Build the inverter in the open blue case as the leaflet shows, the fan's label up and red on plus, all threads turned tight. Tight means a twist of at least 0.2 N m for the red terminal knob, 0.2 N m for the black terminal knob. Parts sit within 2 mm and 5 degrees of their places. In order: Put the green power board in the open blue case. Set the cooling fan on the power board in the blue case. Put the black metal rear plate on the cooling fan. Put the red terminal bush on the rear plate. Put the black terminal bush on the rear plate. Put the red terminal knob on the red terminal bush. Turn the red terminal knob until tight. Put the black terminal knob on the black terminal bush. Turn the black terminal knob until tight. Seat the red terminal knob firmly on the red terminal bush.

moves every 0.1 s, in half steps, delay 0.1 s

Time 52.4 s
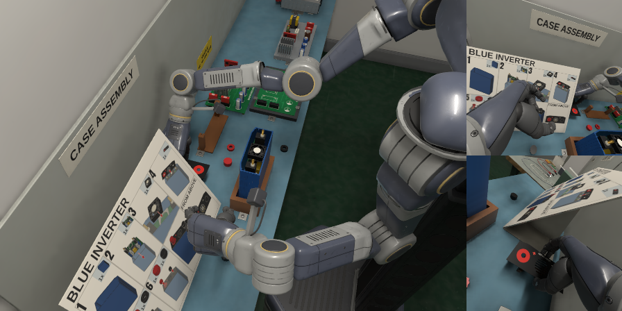C551 R467718419500600500470500405053t515514624i524582625m506581626r490541559l478541554e544649433 L489674357503565576600500496032t515486624i515421626m506456574r490460566l478461560e579674343

hold
L501498499
hold
hold
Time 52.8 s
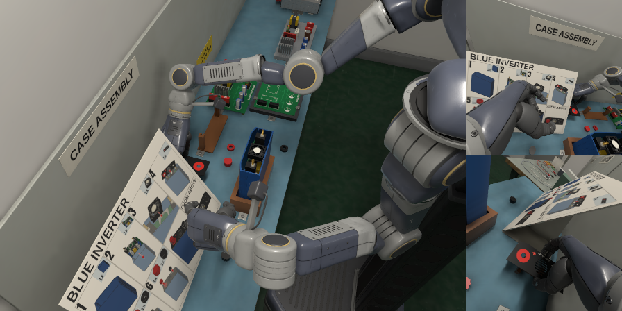C551 R467716419500600500470500405053t515514624i524582625m506581626r490541559l478541554e544647433 L489672357503565576600500496032t515486624i515421626m506456574r490460566l478461560e579672343

hold
R509484502500508500500
R514472505500518500500
R522466506499528501500
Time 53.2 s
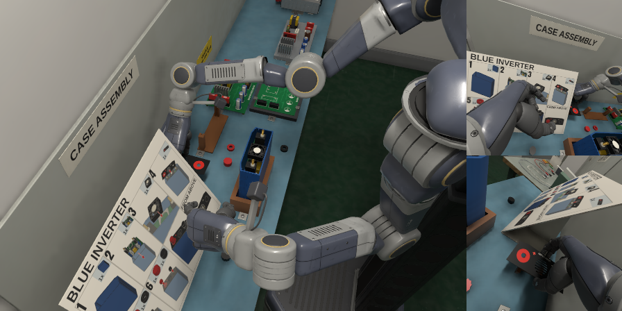C551 R468713419500600500464500407053t515514624i524582625m506581626r490541559l478541554e548651430 L489672357503565576600500496032t515486624i515421626m506456574r490460566l478461560e579672343

R524466506499534501500
R527468505500536500500
R527468505500536500500
R526470504500536500500
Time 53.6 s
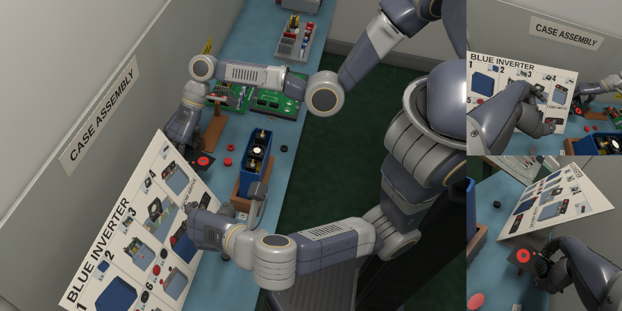C551 R473706420499600499440499420053t515514624i524582625m506581626r490541559l478541554e560660425 L489672357503565576600500496032t515486624i515421626m506456574r490460566l478461560e579672343

R526470504500536500500t501506500m500496499r500501500
R527468503501536499500
R527468500501536499500
R528470498500536500500
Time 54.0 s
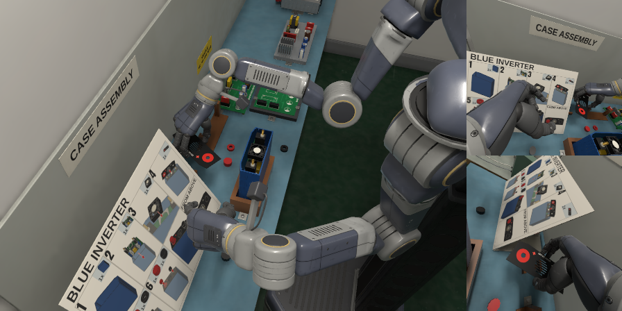C551 R478699421499600500421499439053t515514625i524582625m506581625r490542559l478541554e570665422 L489672357503565576600500496032t515486624i515421626m506456574r490460566l478461560e578672343

R528472498501536501500
R528472498500536500500
R528472496500536500500e535510491
R528474496500536500500
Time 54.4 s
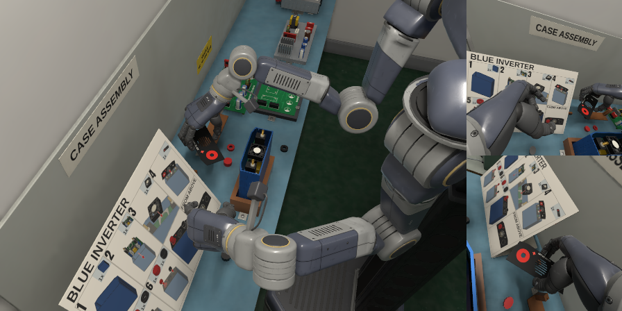C551 R484693420499600501407499463053t516514625i524582625m506581625r490542559l478541554e580668421 L489672357503565576600500496032t515486624i515421626m506456574r490460566l478461560e578672343

R529474494500536500500
R529474494501536499500
R531474493501536499500
R531476490500536500500
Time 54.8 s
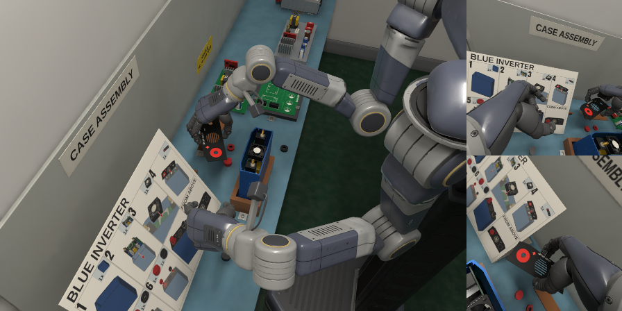C551 R490687419499600501401499489053t516514625i524582625m506581625r490542559l478541554e586670421 L489672357503565576600500496032t515486624i515421626m506456574r490460566l478461560e578672343

R531478490500536500500
R531478490500536500500
R533478490500534500500
R542480486500532500500
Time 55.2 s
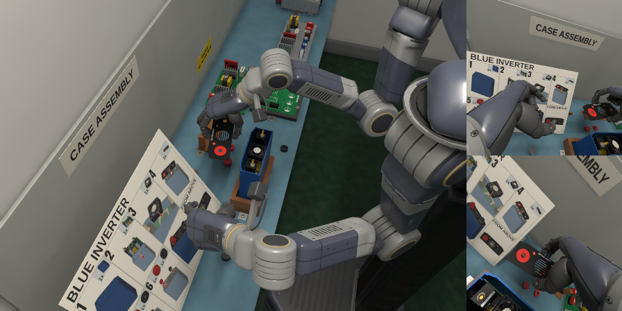C551 R497683416499600502401499516053t516514625i524582625m506581625r490542559l478541554e590670422 L489672357503565576600500496032t515486624i515421626m506456574r490460566l478461560e578672343

R553480480500526500500
R571482475500516500500
R581490473
R570502479500500497500
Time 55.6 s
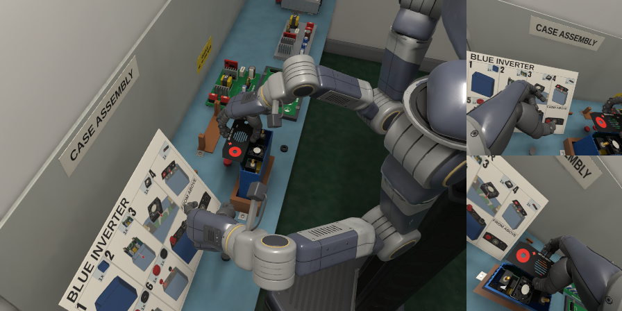C551 R511680411498600502404498529053t516514625i524582625m506581625r490542559l478541554e597672428 L489672357503565576600500496032t515486624i515421626m506456574r490460566l478461560e578672343

R552510487
R528508493
hold
hold
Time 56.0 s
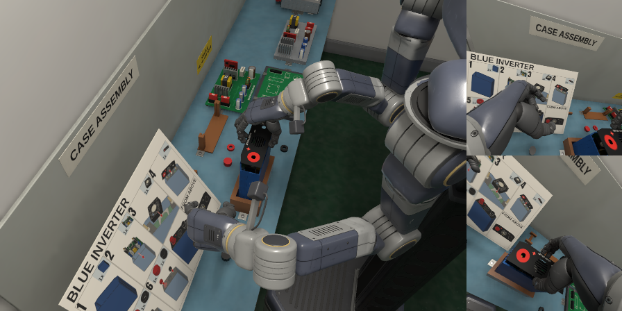C551 R517681409500600502404499529053t516514625i524582625m506581625r490542559l478541554e600673433 L489672357503565576600500496032t515486624i515421626m506456574r490460566l478461560e578672343

Rt499506499m500497499
R503500500
R501508501499498499500
R501518501496498499500
